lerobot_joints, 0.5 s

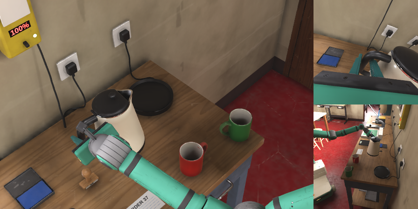R joints -106 62 49 64 113 57 14, 316 869 198, 65 51 -56, 69 -70 17, 29. Camera -554 564 1303, 67 5 -74, 2 -100 -4
{"j1.pos": -106.3, "j2.pos": 61.9, "j3.pos": 49.2, "j4.pos": 64.2, "j5.pos": 113.2, "j6.pos": 56.7, "j7.pos": 13.9, "grip.pos": 23}

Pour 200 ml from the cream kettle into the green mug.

{"j1.pos": -106.3, "j2.pos": 60.7, "j3.pos": 48.2, "j4.pos": 66.0, "j5.pos": 108.6, "j6.pos": 58.1, "j7.pos": 17.5, "grip.pos": 1}
